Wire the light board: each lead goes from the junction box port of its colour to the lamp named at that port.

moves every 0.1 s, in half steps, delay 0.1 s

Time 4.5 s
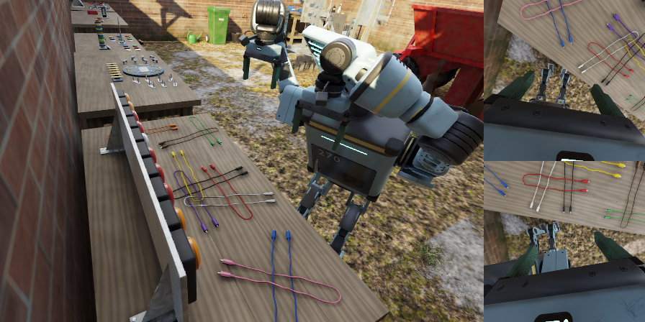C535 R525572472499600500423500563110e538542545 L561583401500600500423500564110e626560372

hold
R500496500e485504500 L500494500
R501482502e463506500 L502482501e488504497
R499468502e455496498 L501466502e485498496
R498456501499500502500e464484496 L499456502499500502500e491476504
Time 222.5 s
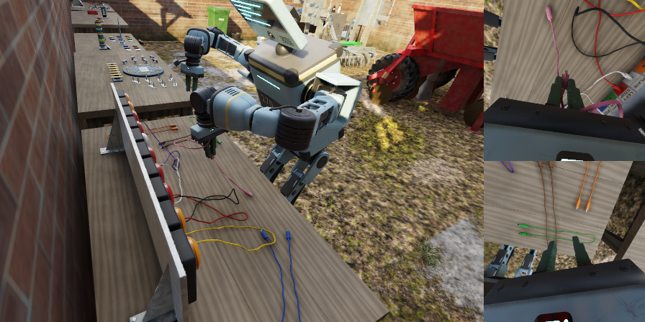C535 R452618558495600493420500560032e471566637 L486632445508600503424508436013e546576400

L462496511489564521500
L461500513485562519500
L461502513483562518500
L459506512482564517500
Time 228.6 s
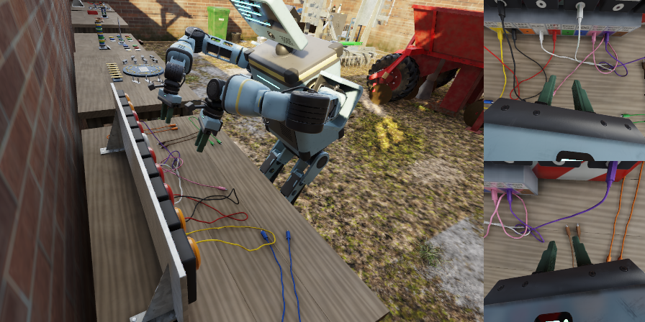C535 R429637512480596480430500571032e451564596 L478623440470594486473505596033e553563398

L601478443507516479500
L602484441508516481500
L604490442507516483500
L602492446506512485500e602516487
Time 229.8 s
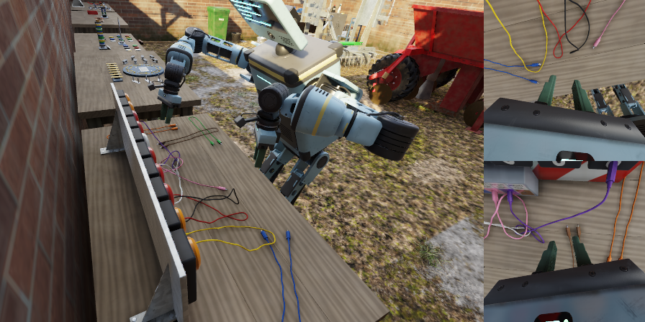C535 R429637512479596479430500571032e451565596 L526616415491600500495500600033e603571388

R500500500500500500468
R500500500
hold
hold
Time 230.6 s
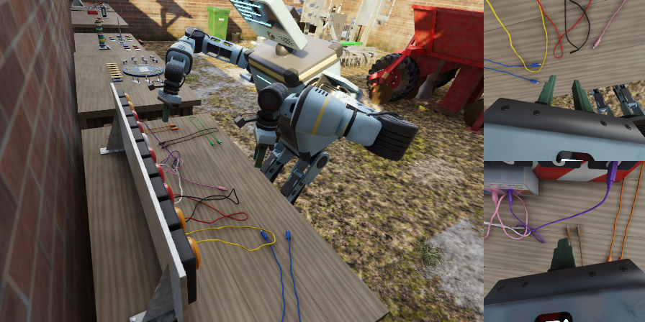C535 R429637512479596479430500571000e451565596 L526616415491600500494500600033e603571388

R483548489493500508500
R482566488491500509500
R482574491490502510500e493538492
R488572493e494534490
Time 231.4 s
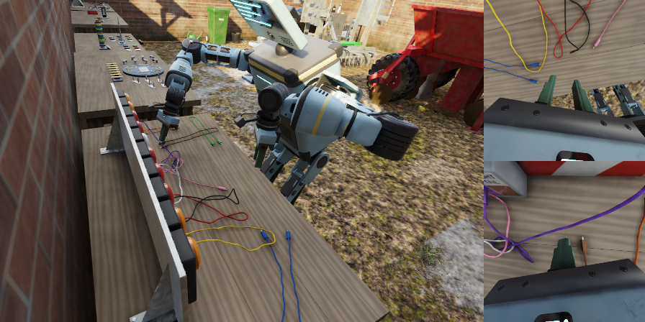C535 R424662509472592473430500571000e448577592 L526616416491600500494500600033e603571388

hold
hold
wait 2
R500500500500500500526
hold
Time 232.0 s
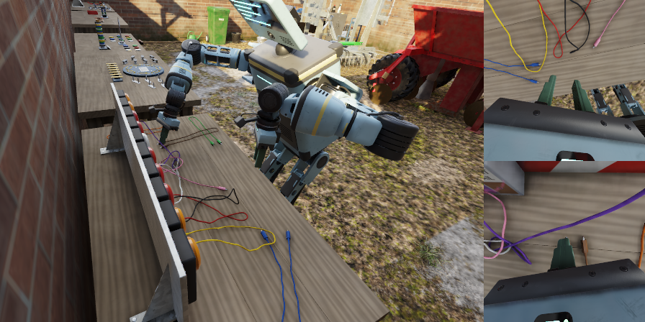C535 R424663509472592473430500571000e448578591 L526616416491600500494500600033e603571388

hold
hold
hold
hold
R503506504493500508500
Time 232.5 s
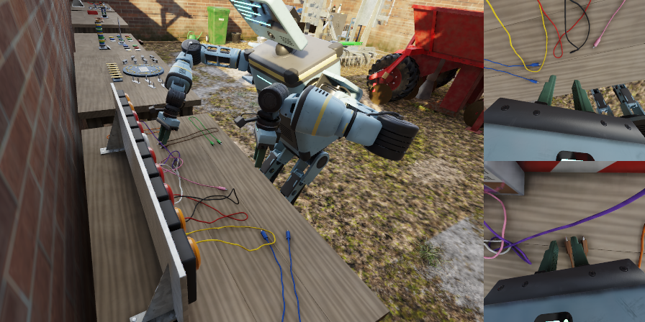C535 R424663509472592473430500571026e448578592 L526616416491600500494500600033e603571388

R508518511482498520500
R510528515478498520500
R509530509483498514500
R505528503491500509500
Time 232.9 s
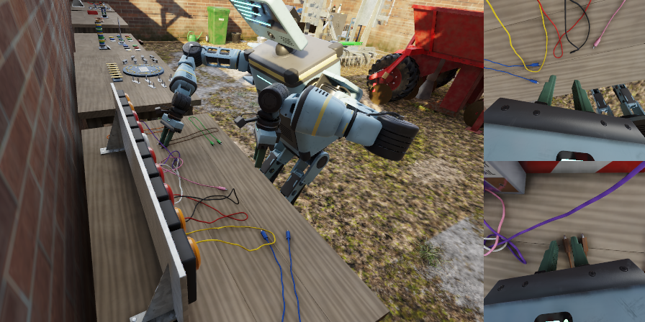C535 R426667511463586464429500571026e449583598 L526616416491600500494500600033e603571388

R503520499
R500510500500500500500
hold
hold
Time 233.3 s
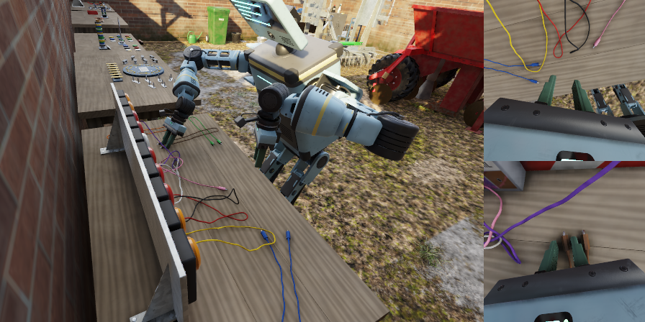C535 R427670511460582460429500571026e450587600 L526616416491600500494500600033e603571388

hold
R499504502503500499474
R499502502
hold
hold
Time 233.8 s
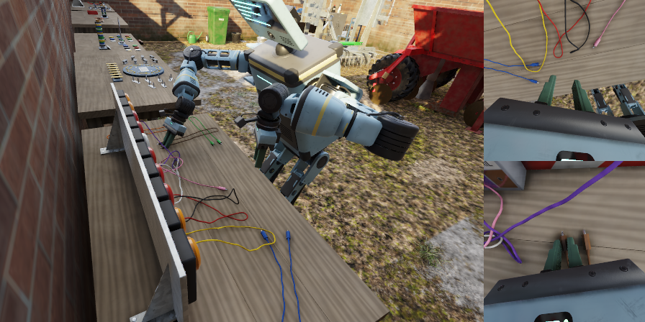C535 R427670511461583460429500570012e450587599 L526616415491600500494500600033e603571388

hold
R500500500500500500500
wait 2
R508468502
R519432503
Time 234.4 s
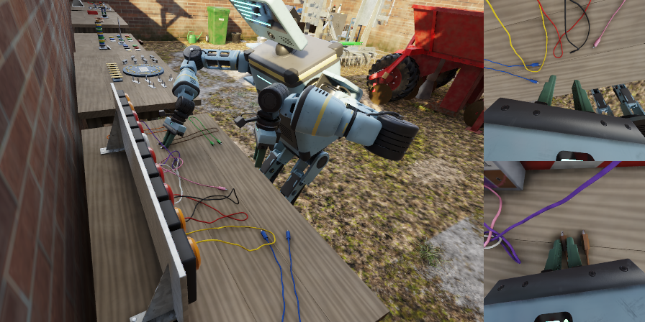C535 R427670512461583460429500571012e450587600 L526616416491600500494500600033e603571388

R528406499500502500500
R532392492502506501500e503440504
R533388477503510499500e500436484
R535394460501514498500e497442460
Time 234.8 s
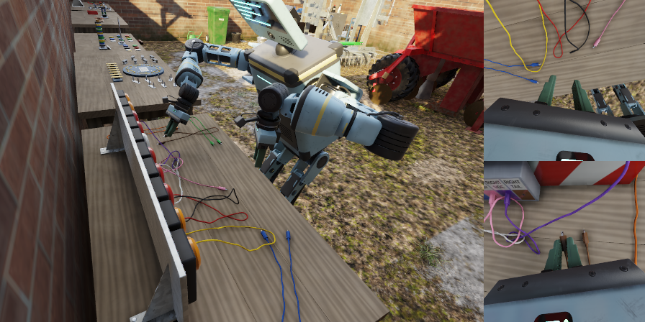C535 R432651511459583461431500572012e450577603 L526616416491600500494500600033e603571388

R535420435500522500500e491454420
R537460415500528500500e489472381
R536514412499526502500
R534568425499522502500
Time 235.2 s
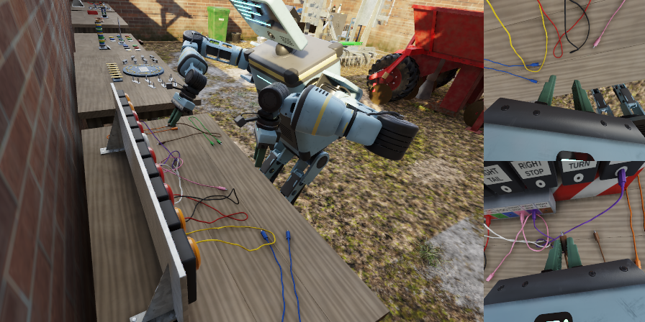C535 R439634498454583468443500582012e449567586 L526616416491600500494500600033e603571388

R513596441497514501500
R489602453
R457586454
R431564451500500500500
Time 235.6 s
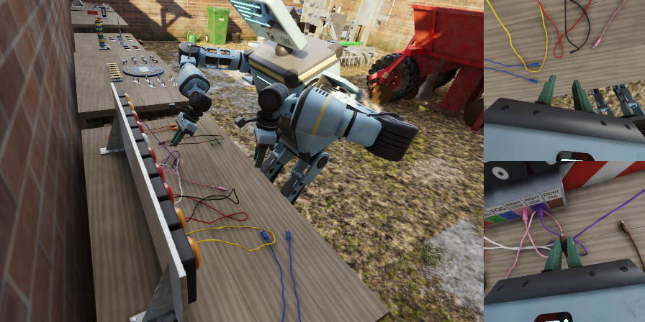C535 R442653484451583474453500588012e449578566 L526616416491600500494500600033e603571388

R431542460
R445528471
R467514485
hold
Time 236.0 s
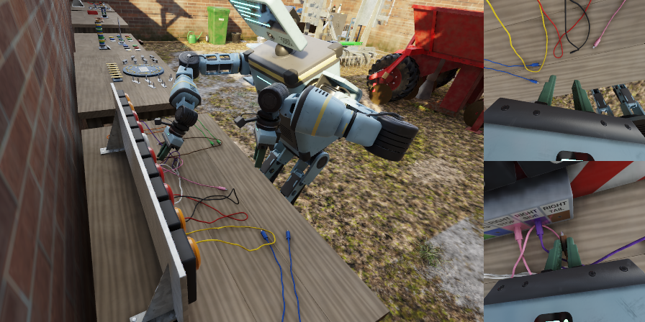C535 R429663475451583474453500588012e450586558 L526616415491600500494500600033e603571388

hold
hold
hold
R488500496
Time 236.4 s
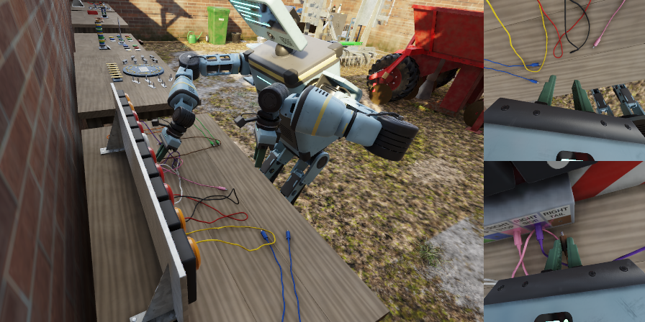C535 R427664474451583474453500588012e451587558 L526616416491600500494500600033e603571388

R478500490
R481502490
R486500492
R488500493
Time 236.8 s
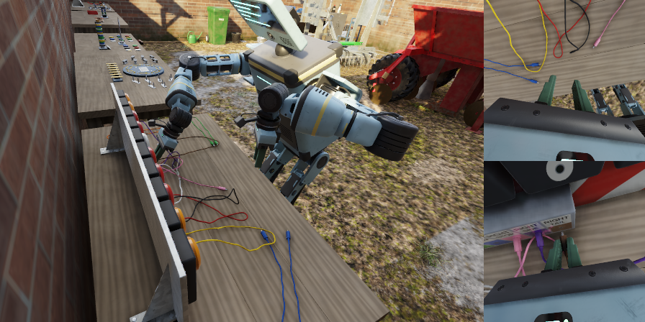C535 R424664473451583474453500588012e451587557 L526616416491600500494500600033e603571388

R489500492
R487500491
R486498492
R488500493
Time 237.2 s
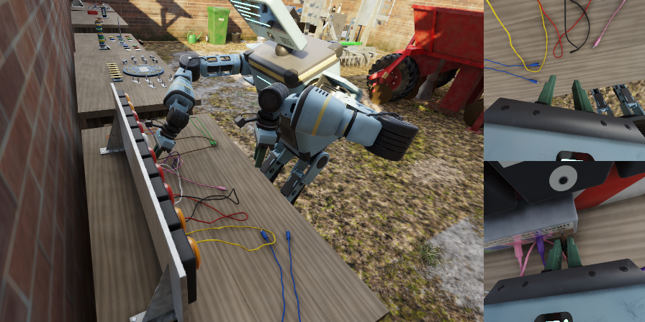C535 R422664472451583474453499588012e451588555 L526616416491600500494500600033e603571388

R488500493497500501500
R489500494
hold
R489500494
